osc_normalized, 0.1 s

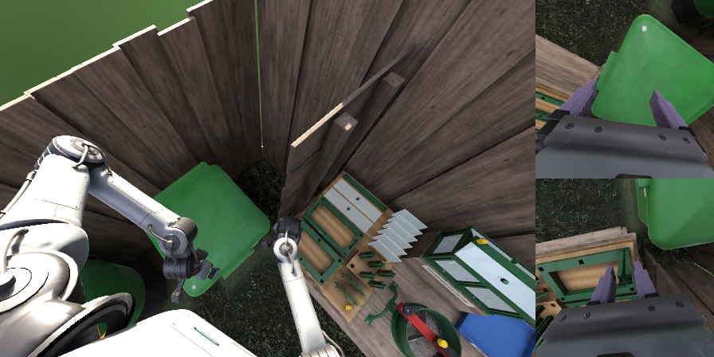R 348 24 133, 0 -1 -100, 32 95 0, 34. L 110 230 235, 0 0 -100, 0 100 0, 94. Base. Camera 212 28 1019, 35 19 -92, 48 -88 0

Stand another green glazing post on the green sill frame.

[0.000, 0.000, 0.034, 0.000, 0.000, 0.000, 0.27, 0.000, 0.000, 0.000, 0.000, 0.000, 0.000, -1.00, 0.000, 0.000, 0.000]
